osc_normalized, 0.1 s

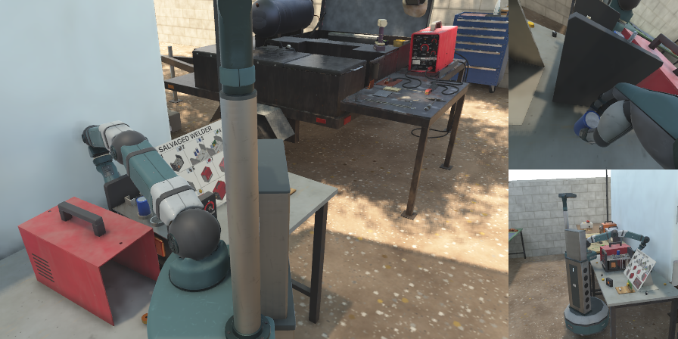R 400 -473 100, -11 -20 -97, -37 92 -14, 27, tips 15 24 124, 21 67 125, 4 66 125. Base. Camera -90 713 816, 2 -89 -46, -100 -1 -2

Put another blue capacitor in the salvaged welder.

[0.000, 0.000, 0.000, 0.000, 0.000, 0.000, 0.74, 0.000, 0.000, 0.000, 0.000, 0.000, 0.000, 0.000, 0.000, 0.000, 0.000, 0.000, 0.000]
